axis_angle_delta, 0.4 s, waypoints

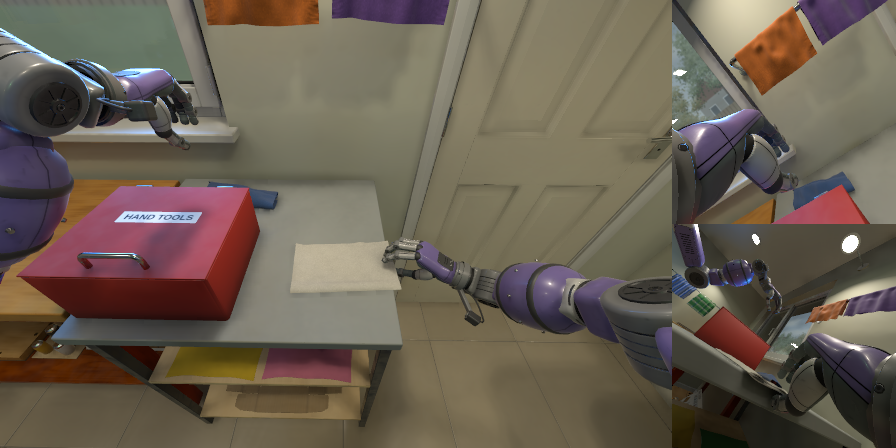R 554 -133 860, 34 80 -50, 20 46 87, 27, tips 15 26 124, 21 66 126, 4 68 125, -13 67 122. L 589 255 1174, 50 0 -86, -86 1 -50, 35, tips 15 -22 125, 21 -71 126, 4 -72 125, -13 -72 122. Base. Head 0 42. Camera 161 0 1344, 74 0 -67, 0 -100 0

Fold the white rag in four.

right position: -0.1 -0.3 0.0; gripper: 1.4; thumb: 0.0 0.6 0.0; index: 0.0 -0.8 0.0; middle: 0.0 -0.7 0.0; ring: 0.0 -0.9 0.0
left position: 0.0 0.0 0.0; thumb: 0.0 0.0 0.0; index: 0.0 0.0 0.0; middle: 0.0 0.0 0.1; ring: 0.0 0.1 0.0
base: 0.0 0.0 0.0
